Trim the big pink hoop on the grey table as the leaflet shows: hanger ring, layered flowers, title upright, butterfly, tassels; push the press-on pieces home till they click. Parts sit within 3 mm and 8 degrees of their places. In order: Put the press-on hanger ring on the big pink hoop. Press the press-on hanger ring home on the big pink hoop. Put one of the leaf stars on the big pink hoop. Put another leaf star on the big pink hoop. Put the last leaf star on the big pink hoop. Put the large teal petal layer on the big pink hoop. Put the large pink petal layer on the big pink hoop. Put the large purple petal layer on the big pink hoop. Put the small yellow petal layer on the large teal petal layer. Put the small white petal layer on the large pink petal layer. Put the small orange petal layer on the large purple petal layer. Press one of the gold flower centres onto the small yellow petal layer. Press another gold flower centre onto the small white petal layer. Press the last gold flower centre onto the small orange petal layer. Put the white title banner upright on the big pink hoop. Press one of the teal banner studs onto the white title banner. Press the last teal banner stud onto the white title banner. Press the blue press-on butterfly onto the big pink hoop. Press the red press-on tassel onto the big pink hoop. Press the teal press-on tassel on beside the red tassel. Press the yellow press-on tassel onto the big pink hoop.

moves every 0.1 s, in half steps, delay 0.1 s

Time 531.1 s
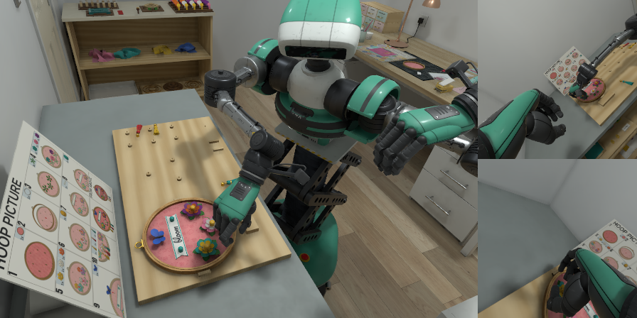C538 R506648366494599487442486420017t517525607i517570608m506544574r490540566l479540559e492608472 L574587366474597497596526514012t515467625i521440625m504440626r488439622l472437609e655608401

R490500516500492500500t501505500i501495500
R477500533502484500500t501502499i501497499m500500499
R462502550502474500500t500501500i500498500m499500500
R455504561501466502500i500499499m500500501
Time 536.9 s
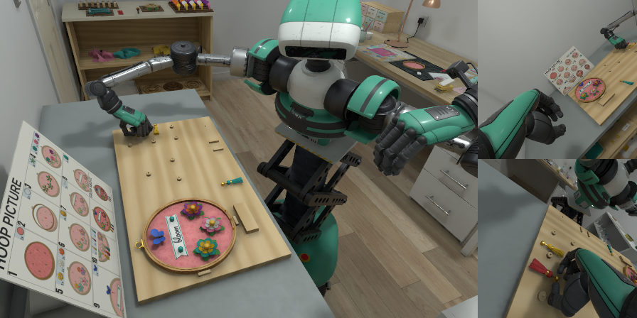C538 R419668490500600500599500512007t518531607i518563608m506543574r490540566l478539560e456610536 L574587365474597497596526514012t515467625i521440625m504440626r488439622l472437609e654608401

Ri501494500
Rt500501500i501494500
Rt500501500i500495500
Rt500499499i500499498m500500499r500500499
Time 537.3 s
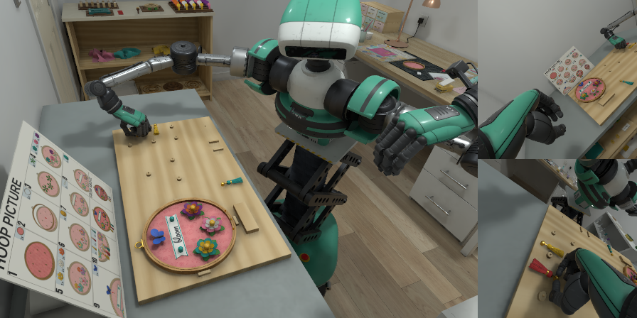C538 R419668490500600500599500512001t518535607i519557609m506543574r490540566l478539560e456610536 L574587365474597497596526514012t515467625i521440625m504440626r488439622l472437609e654608401

Rt500503497i500497497m500500497r500500497l501501498
Rt501505496i501495496
Rt501505498i501496498m500500497r500500497l501501497
Rt501506498i501494498m500500497r500500497
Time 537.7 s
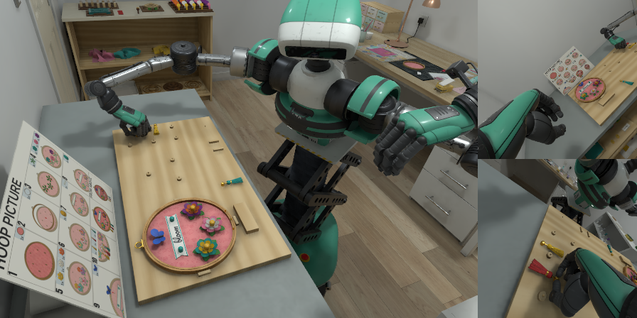C538 R419668490500600500599500512000t518535606i519556607m506543572r490540564l479539558e456610536 L573587365474597497596526514012t515467625i521440625m504440626r488439622l472437609e654608401

Ri501493497m500500497r500500497l500500498
R500500500t500507497m500500497r500500497l500500498
Ri501494497m500500497r500500497l500500498
Rt500504498i501496498m500500497l501501498
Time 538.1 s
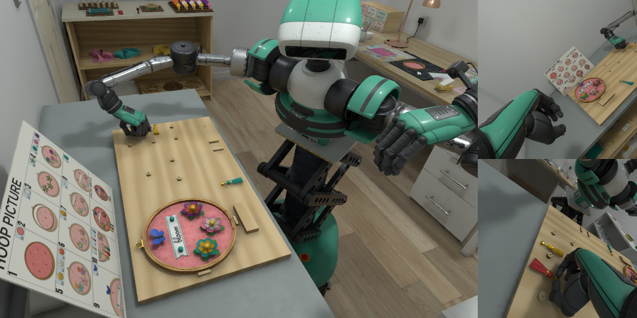C538 R419668490500600500599500512000t518535606i519556608m506543568r490540561l479540555e456610536 L574587365474597497596526514012t515467625i521440625m504440626r488439622l472437609e654608401

R500488500t500503499m500500497r500501498l500501498
R500468500m500501498
R514452485500506500500m500501500r500502499
R537448460500516500500i500497498r500501500e502476509
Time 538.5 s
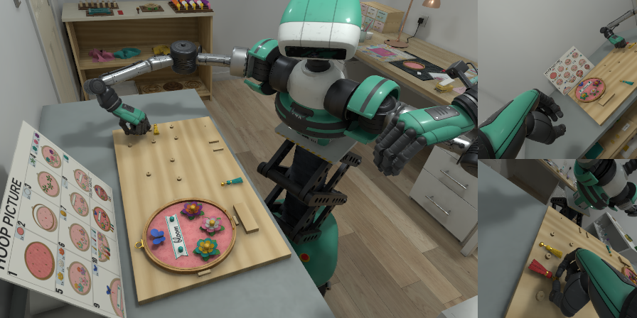C538 R419665490500600500599500512000t518534606i519555608m507544565r490541558l478541553e456609536 L573587365474597497596526514012t515467625i521440625m504440626r488439622l472437609e654608401

R558460436500524500500e502478509
R569478423500530498500t500504498
R575494418500532498500t500505498i501496498
R575498416499534498500i501495498m500500499r500501499
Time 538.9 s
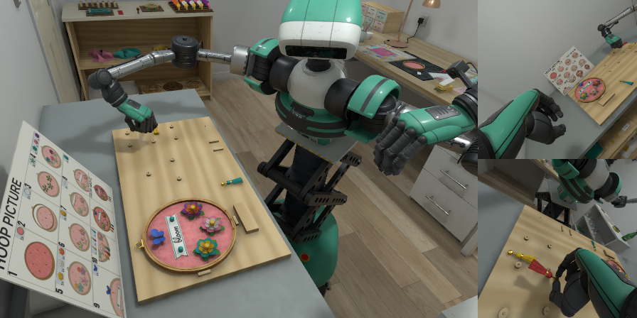C538 R429657478500600500600500497001t518534606i519556608m507544565r490542558l478541553e456606538 L574587365474597497596526514012t515467625i521440625m504440626r488439622l472437609e655607402

R576500414499534498500t501506497i501494497m500500498l500501499e501496496
R578500415499534498500t501507497r499501498e501492490
R578500413498534500500t501508496i501493496l500501499e500496485
R578500413498534500500e501496482
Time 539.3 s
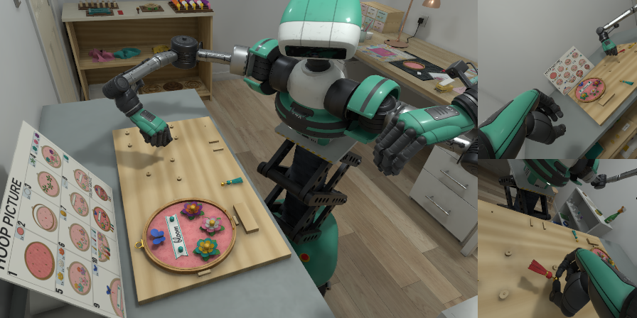C538 R445657460500600501596500473000t517535606i519555608m507544564r490543557l478542552e456605537 L573587365474597497596526514012t515467625i521440625m504440626r488439622l472437609e655607401

R576500414498534500500m500501499r500500499e500496475
R576498414498536500500e502492469
R576500414498536500500e503490464
R578498413498534500500e506486460
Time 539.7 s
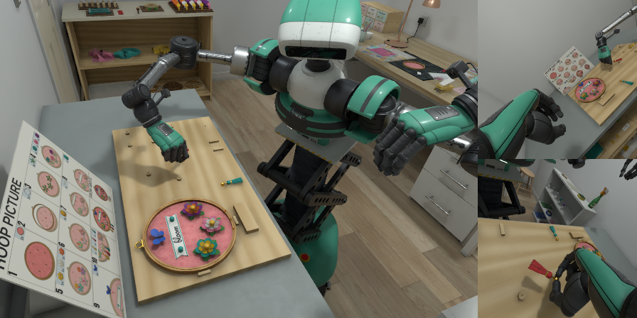C538 R462657442500600501586500449001t517535606i519555608m507545563r490543556l478542551e456604531 L573587365474597497596526514012t515467625i521440625m504440626r488439622l472437609e655608401

R578502415498534500500e508484453
R576502412498534500500e512482445
R576500412498534500500e517476440
R578500415498534500500
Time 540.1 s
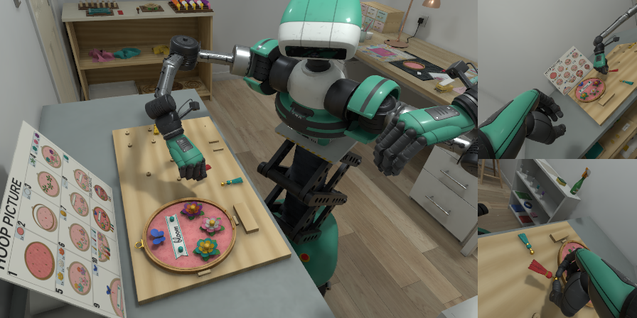C538 R478657423501600501571500430001t517535606i519555608m507545563r490543556l478542551e458600520 L574587365474597497596526514012t515467625i521440625m504440626r488439622l472437609e655608401

R578500415498534500500
R576500414498534500500e538468425
R570502419498532500500e546462427
R561506431498528500500
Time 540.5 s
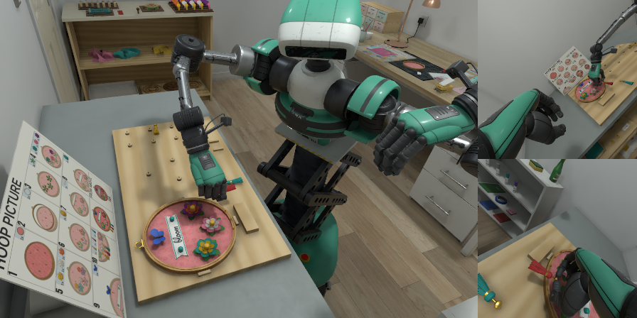C538 R494657405501600501552500415001t517535606i519555608m507545563r490543556l478542551e465594505 L574587365474597497596526514012t515467625i521440625m504440626r488439622l472437609e654608401

R544512449498520501500
R523522475498510501500
R506520491
R500512498
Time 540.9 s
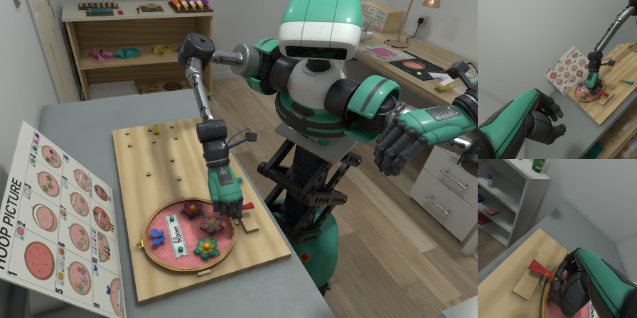C538 R504660394501600501539500408001t517535606i519555608m507545563r490543556l478542551e472591495 L574587365474597497596526514012t515467625i521440625m504440626r488439622l472437609e655608401

hold
hold
hold
hold
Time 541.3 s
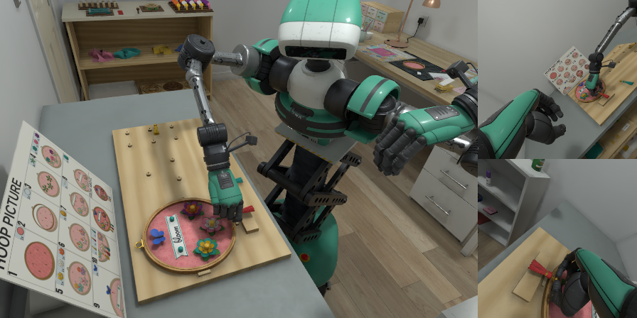C538 R504661394501600500539500408001t517535606i519555608m507545563r490543556l478542551e472591494 L574587365474597497596526514012t515467625i521440625m504440626r488439622l472437609e655608401

hold
R498504500500506498500
R499508498501510496500
R499512498
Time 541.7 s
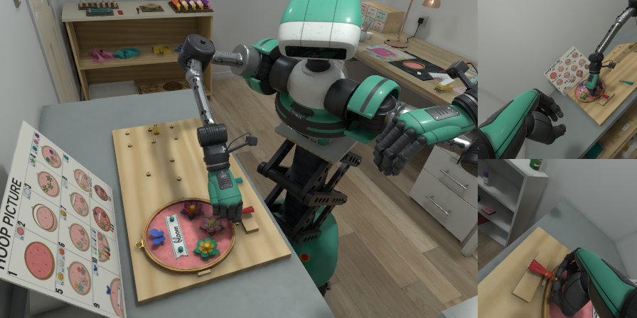C538 R504662394502600500536499407001t517535606i519555608m507545563r490543556l478542551e472591494 L574587365474597497596526514012t515467625i521440625m504440626r488439622l472437609e655608401

R500514500
hold
R500502500
hold
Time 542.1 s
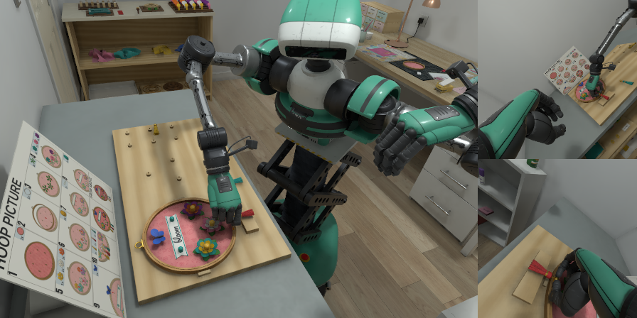C538 R504664394503600500535499406001t517535606i519555608m507545563r490543556l478542551e472592494 L573587365474597497596526514012t515467625i521440625m504440626r488439622l472437609e655608401

hold
hold
R500504502
R500510502i502492495
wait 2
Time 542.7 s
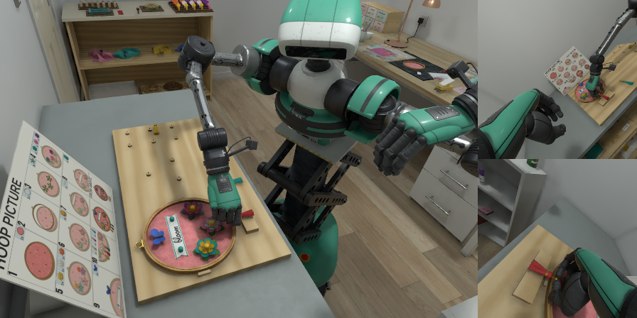C538 R504664394503600500535499406001t517535606i519555608m507545563r490543556l478542551e472592494 L574587365474597497596526514012t515467625i521440625m504440626r488439622l472437609e655608401

hold
hold
hold
R500506500500506500500
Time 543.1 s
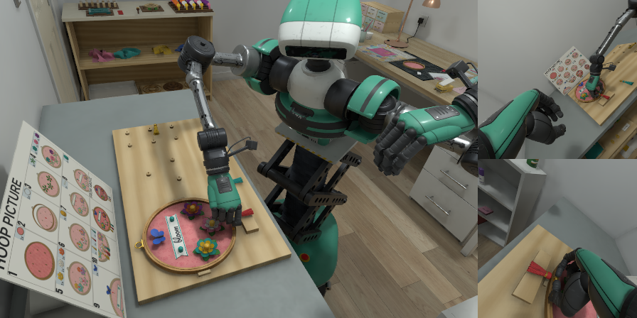C538 R504665394503600500535499406001t518534606i520555608m507545563r490543556l478542551e472593494 L574587365474597497596526514012t515467625i521440625m504440626r488439622l472437609e655608401

R500504502500512498500
R500510502
R500516500e506496493
R500522502e506498491
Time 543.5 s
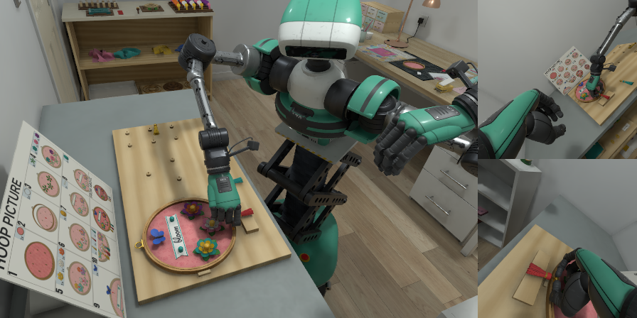C538 R504665394504600500530499405001t517535606i520555608m507545563r490543556l478542551e472591494 L574587365474597497596526514012t515467625i521440625m504440626r488439622l472437609e655608401

R500524502e503502495
R500524500e499510498
R500520500502500500500
R500512500
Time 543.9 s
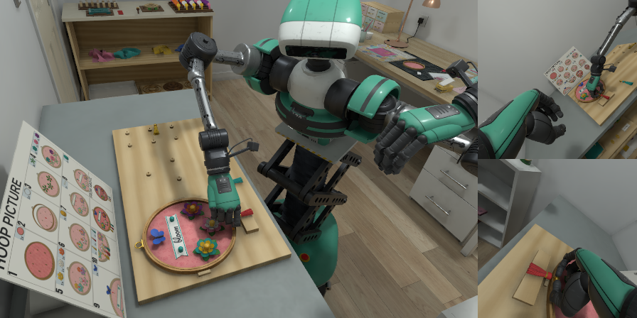C538 R503665394504600499530498404001t517535605i520556607m507545563r490543556l478542551e473590494 L574587366474597497596526513012t515467625i521440625m504440626r488439622l472437609e654608401

R500502500
R502496500
R502492500
hold
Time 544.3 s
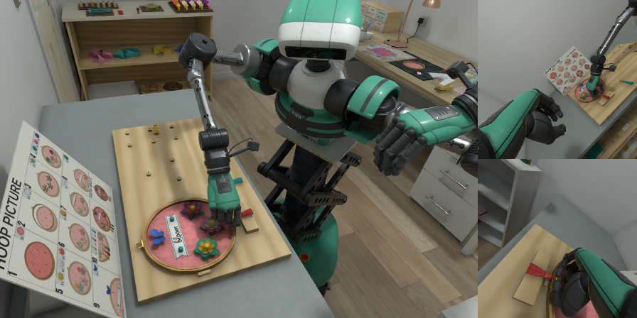C538 R503665394503600500530499404001t517535606i520556608m507545563r490543556l478542551e473590494 L574587365474597497596526514012t515467625i521440625m504440626r488439622l472437609e654608401

R500494502
hold
hold
hold
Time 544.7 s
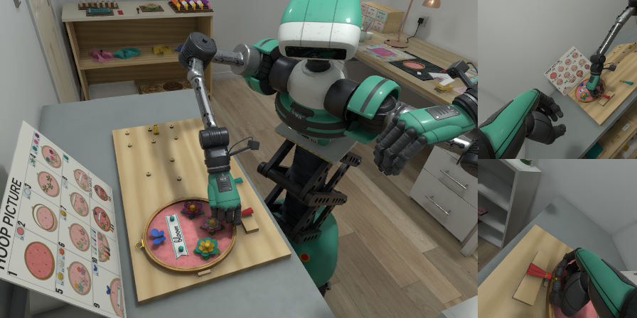C538 R504664394503600500530499404001t517535606i520555608m507545563r490543556l478542551e473590494 L574587365474597497596526514012t515467625i521440625m504440626r488439622l472437609e654608401

R500502500t501504498i500496498
R500504500t499500500i500499500
Rt500499500i500501500
Rt500498500i500502500
R500498500t500497501i500503500
